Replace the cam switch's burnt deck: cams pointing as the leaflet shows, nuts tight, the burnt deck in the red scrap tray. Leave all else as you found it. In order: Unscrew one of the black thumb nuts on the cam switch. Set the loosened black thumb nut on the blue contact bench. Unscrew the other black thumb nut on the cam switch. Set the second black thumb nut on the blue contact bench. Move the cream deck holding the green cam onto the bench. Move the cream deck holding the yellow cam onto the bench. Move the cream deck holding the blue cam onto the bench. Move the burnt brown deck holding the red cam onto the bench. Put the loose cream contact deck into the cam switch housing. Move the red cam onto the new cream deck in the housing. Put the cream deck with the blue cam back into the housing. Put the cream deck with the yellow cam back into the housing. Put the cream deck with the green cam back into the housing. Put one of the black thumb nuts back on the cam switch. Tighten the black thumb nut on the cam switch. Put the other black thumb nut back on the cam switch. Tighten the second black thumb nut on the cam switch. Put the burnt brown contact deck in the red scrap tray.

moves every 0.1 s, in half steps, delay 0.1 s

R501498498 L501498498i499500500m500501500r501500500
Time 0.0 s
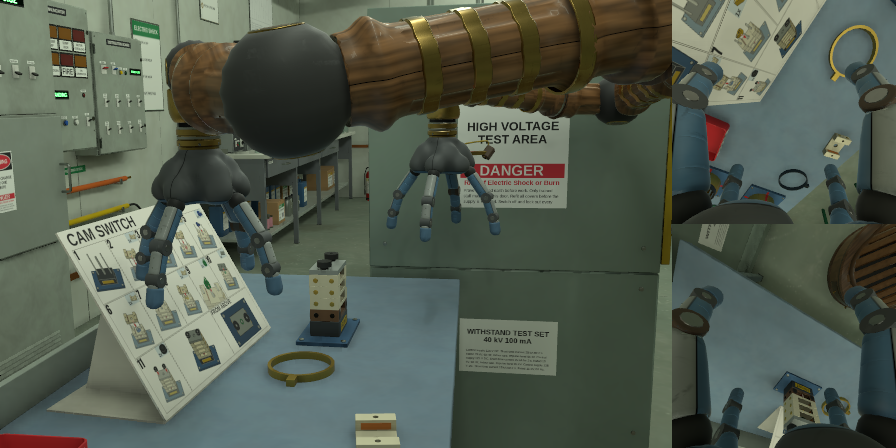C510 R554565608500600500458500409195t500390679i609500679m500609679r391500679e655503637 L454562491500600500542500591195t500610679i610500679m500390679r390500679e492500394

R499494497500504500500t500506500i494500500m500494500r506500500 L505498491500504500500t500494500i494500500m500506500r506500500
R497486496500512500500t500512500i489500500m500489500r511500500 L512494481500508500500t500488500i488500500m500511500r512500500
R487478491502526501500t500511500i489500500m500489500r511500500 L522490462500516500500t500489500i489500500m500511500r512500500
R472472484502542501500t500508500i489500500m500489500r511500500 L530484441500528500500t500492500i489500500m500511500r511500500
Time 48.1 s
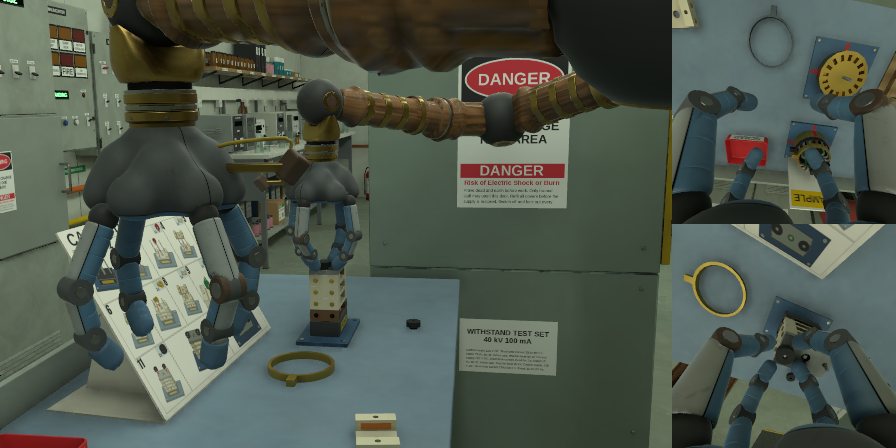C510 R494573565500600500555500584038t500471679i529500679m500529679r472500679e586512613 L464551399500600500568500427099t500559679i560500679m500441679r441500679e538490325

hold
Rt500502500i497500500m500497500r503500500
R502500501500498500500t500504500i495500500m500494500r505500500
R502500501500494500500t500504500i495500500e496490500
R504498502500490500500t500504500i495500500m500494500r505500500e496490500
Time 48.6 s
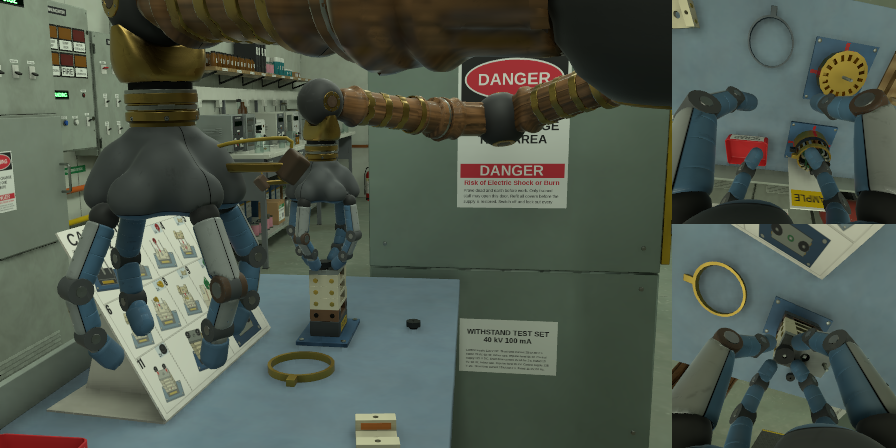C510 R494572565500600500554500584033t500473679i527500679m500526679r474500679e586512613 L464551399500600500568500427099t500559679i560500679m500441679r441500679e538490325

R504496502500480500500t500504500i495500500r505500500e496496498
R503498499500466500500t500504500
R502498501499440502500t500503498i494500497m500493496r506500497e495486502
R502500501499416502500t500507495i486500492m501484491r514501492
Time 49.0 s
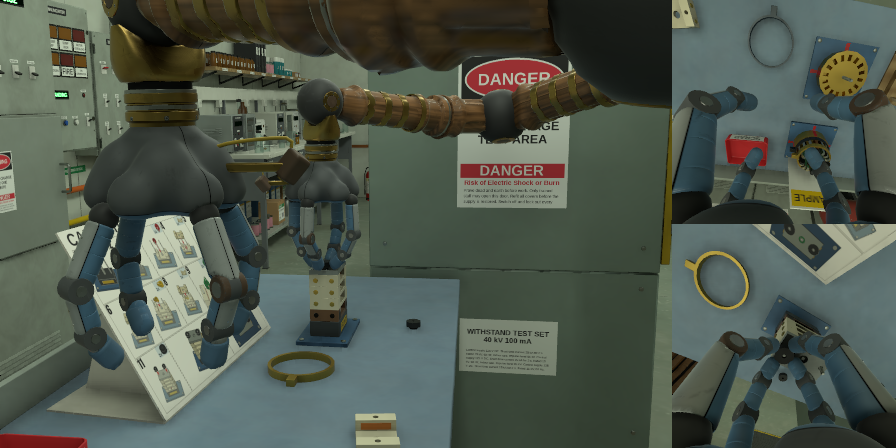C510 R494572565500600500540499592024t500478679i522500680m499522680r478499680e586510613 L464551399500600500568500427099t500559679i560500679m500441679r441500679e538490325

R502500501500406500500t500511493i481499488m502479487r519501488e493480501
R502496501500406500500t500513492i479499486m502477486r522502486
R502496501500406500500t500513492i478500486m501476485r523502485e493478501
R503496499500406500500
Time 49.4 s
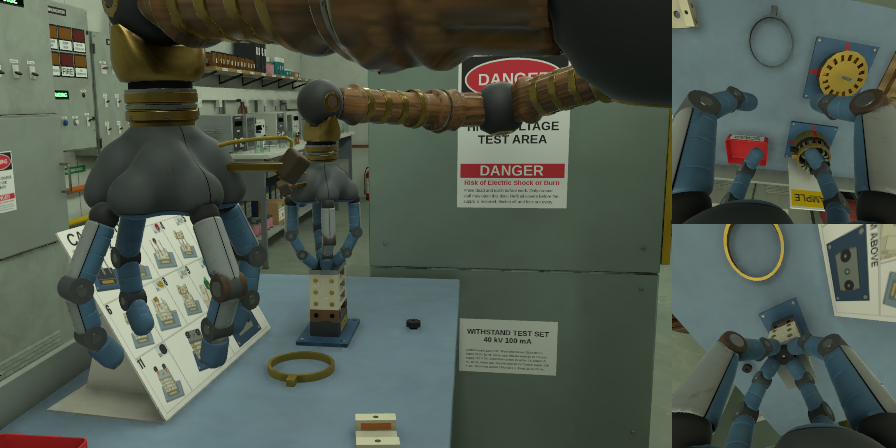C510 R494573565500600500474500597020t500480677i520500678m499520678r480499678e586506615 L464551399500600500568500427099t500559679i560500679m500441679r441500679e538490325

R502496501500406500500e495478502
R502496501498406499500t500513493
R502496501498406499500
R502496501500406500500e494484499
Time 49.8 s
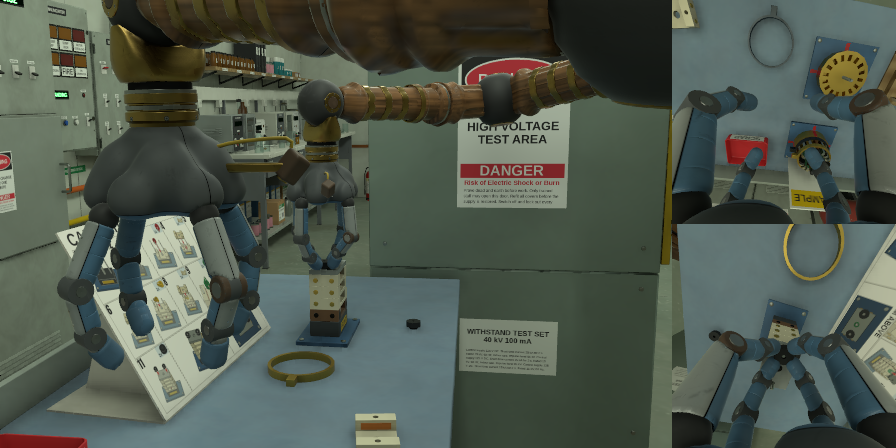C510 R494573565500600500417500556020t500480677i520500677m499520678r480499678e586502616 L464551399500600500568500427099t500559679i560500679m500441679r441500679e538490325

R503496499500406500500
R503496499500406500500e494482499
R502496501499406502500
R502496501499406502500e496484500
